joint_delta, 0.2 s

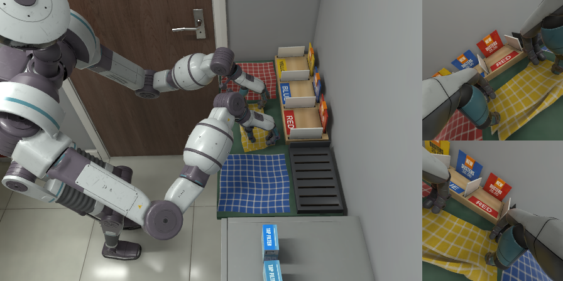R joints 78 19 -60 100 21 -89 60, 767 55 28, 0 0 -100, 100 0 0, 36, tips 21 29 153, 30 86 155, 6 86 154. L joints 50 24 -12 111 18 -89 19, 744 242 29, 1 0 -100, -100 0 -1, 36, tips 21 -30 153, 30 -86 154, 6 -86 154. Torso joints 424. Base. Camera 689 -820 1125, -8 62 -78, 100 3 -8

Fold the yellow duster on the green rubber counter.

R500500500499500500500500t500500500i500501500m500500500 L499500500498500502500500t500501500i500499500m500500500 B500500500
